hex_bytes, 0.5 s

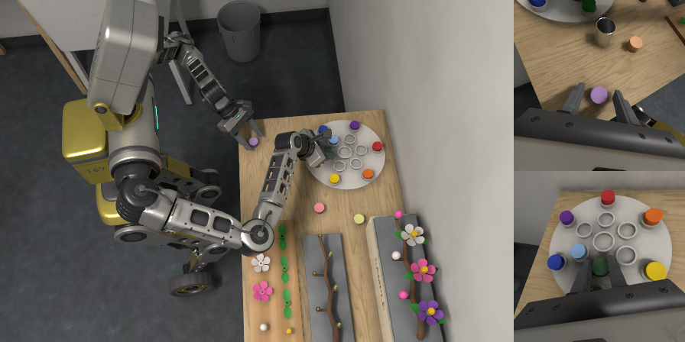R 125 1231 681, 60 75 26, 40 0 -92, 29. L -112 1240 740, 51 78 -37, -59 0 -81, 52. Base. Camera 2066, -7 89 45, 100 8 0

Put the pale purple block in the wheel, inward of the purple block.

8037FF7FD8008008009A68038017FD800800800C63800800800
